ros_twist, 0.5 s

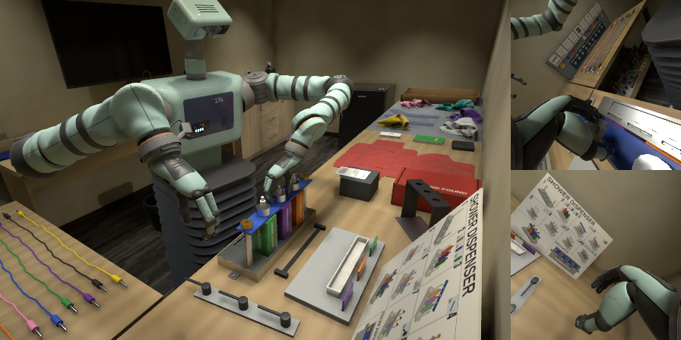R 569 -326 282, 0 0 -100, 100 9 0, 48, tips 13 9 105, 20 69 105, 6 70 105. L 423 -7 156, 0 1 -100, 11 99 1, 42, tips 14 -12 105, 21 -66 105, 5 -66 105. Base. Camera 943 -502 544, -72 57 -40, 64 76 -6

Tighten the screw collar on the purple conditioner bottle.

right_twist: {linear: {x: 0.000, y: 0.000, z: 0.000}, angular: {x: 0.00, y: 0.00, z: 0.00}}
right_gripper: {position: 0.048}
right_thumb: {thumb_x: 0.000, thumb_y: 0.000, thumb_z: 0.000}
right_index: {index_x: 0.000, index_y: 0.000, index_z: 0.000}
right_middle: {middle_x: 0.000, middle_y: 0.000, middle_z: 0.000}
left_twist: {linear: {x: 0.000, y: -0.001, z: 0.001}, angular: {x: 0.00, y: -0.01, z: 1.59}}
left_gripper: {position: 0.041}
left_thumb: {thumb_x: 0.000, thumb_y: 0.000, thumb_z: 0.000}
left_index: {index_x: -0.002, index_y: 0.000, index_z: 0.000}
left_middle: {middle_x: 0.000, middle_y: 0.000, middle_z: 0.000}
cmd_vel: {linear: {x: 0.000, y: 0.000}, angular: {z: 0.000}}
